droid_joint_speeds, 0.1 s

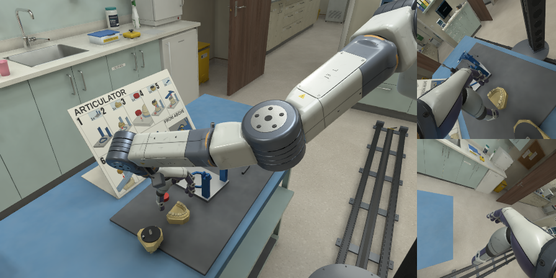R joints 106 15 -74 87 -111 99 -113, 583 2 538, 0 0 -100, 100 0 0, 96, tips 15 -12 123, 21 106 124, 4 106 125, -13 107 122, -28 104 102. L joints -23 62 26 52 100 -95 -124, 238 661 79, 0 0 -100, -28 96 0, 72, tips 15 -3 125, 24 -90 126, 6 -91 125, -10 -40 66, -22 -39 60. Torso joints 876. Base. Camera -317 792 630, 78 -32 -54, -38 -92 0

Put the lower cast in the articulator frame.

[0.00, 0.00, 0.00, 0.00, 0.00, 0.00, 0.00, 0.00, 0.000, 0.000, 0.000, 0.000, 0.000, 0.000, 0.000, 0.000, 0.000, 0.000, 0.000, 0.000, 0.000, 0.000, 0.000, 0.02, -0.01, -0.02, -0.03, -0.01, 0.01, -0.03, 0.24, 0.000, 0.000, 0.000, 0.000, 0.000, 0.000, 0.000, 0.000, 0.000, 0.000, 0.000, 0.000, 0.000, 0.000, 0.000, 0.000, 0.000, 0.000, 0.00]
